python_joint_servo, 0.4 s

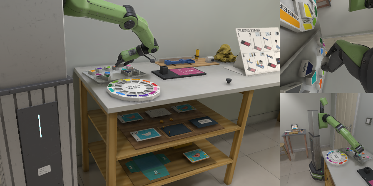R joints -52 77 41 93 -11, 216 -603 66, 71 11 -70, -2 99 13, 18, tips 15 24 124, 15 69 125, 6 45 63, -10 43 56. Torso joints 667. Base. Camera -967 233 488, 71 -60 -38, -63 -78 6
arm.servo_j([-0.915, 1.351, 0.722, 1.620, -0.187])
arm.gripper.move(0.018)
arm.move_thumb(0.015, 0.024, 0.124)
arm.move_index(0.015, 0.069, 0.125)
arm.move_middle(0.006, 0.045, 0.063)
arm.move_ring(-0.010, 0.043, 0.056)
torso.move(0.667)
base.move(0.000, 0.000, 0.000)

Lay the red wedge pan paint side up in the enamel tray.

arm.servo_j([-0.925, 1.320, 0.763, 1.589, -0.336])
arm.gripper.move(0.002)
arm.move_thumb(0.016, 0.038, 0.121)
arm.move_index(0.017, 0.056, 0.122)
